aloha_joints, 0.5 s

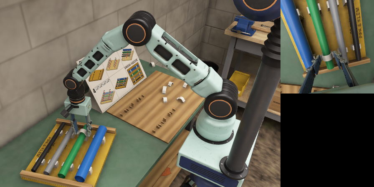R joints -12 49 3 90 -4 41 90, 562 138 74, 0 0 -100, 95 30 0, 50. Torso joints 432. Base. Camera -70 749 943, 38 -69 -61, -87 -50 2
[-0.211, 0.860, 0.060, 1.568, -0.066, 0.718, 1.563, 0.36, 0.432, 0.000, 0.000, 0.000]

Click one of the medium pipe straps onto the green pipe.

[-0.214, 0.892, 0.056, 1.562, -0.065, 0.692, 1.562, 0.29, 0.432, 0.000, 0.000, 0.000]
